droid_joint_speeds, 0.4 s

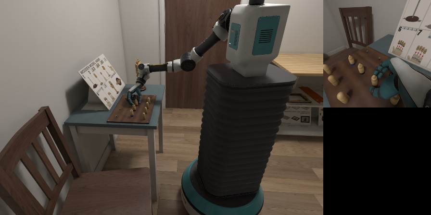R joints 33 22 51 68 -66 -25, 558 -278 751, -11 61 -79, 98 19 0, 31, tips 16 24 125, 24 70 125, 6 69 125, -10 41 66, -21 39 60. Torso joints 357. Base. Camera 537 874 1366, -11 -86 -50, -99 14 -2

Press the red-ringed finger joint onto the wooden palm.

[0.00, 0.00, 0.00, 0.00, 0.00, 0.00, 0.80, -0.002, 0.010, -0.001, 0.000, -0.012, 0.000, 0.000, -0.010, 0.000, 0.000, 0.000, 0.000, 0.000, 0.000, 0.000, 0.000, 0.000, 0.000, 0.000]
